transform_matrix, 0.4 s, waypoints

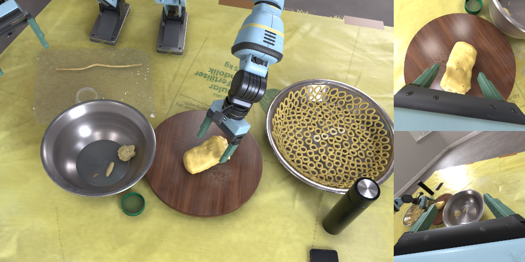R 466 -180 329, 66 66 -36, 61 -75 -27, 110. L 481 296 91, 37 -29 -88, -73 -68 -8, 90. Camera 1102 250 1124, -54 0 -84, -13 99 8
right matrix: 0.451 0.606 0.655 0.466 0.044 -0.748 0.662 -0.180 0.892 -0.270 -0.364 0.329; gripper: 0.110
left matrix: 0.578 -0.730 0.365 0.481 -0.673 -0.679 -0.291 0.296 0.461 -0.078 -0.884 0.091; gripper: 0.090

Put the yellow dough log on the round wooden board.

left matrix: 0.612 -0.712 0.344 0.453 -0.655 -0.700 -0.283 0.241 0.442 -0.052 -0.896 0.136
